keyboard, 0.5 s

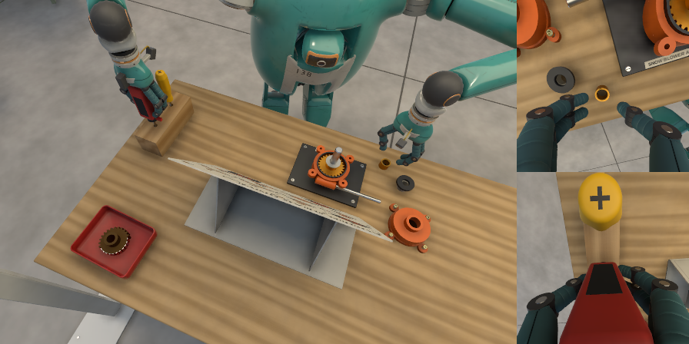R -273 582 527, 0 100 -1, 93 -1 -38, 36, tips 0 -25 145, 12 27 147, -12 27 146. L 394 655 445, 0 100 0, -74 0 67, 40, tips 0 29 145, 12 -28 146, -12 -29 147. Base. Camera 727, 3 87 50, 100 -3 0

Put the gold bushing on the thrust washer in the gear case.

R> x15 L> a1 f35 w1 l1 x2 thumb 0 -1 0 index 0 2 0 middle 0 2 1
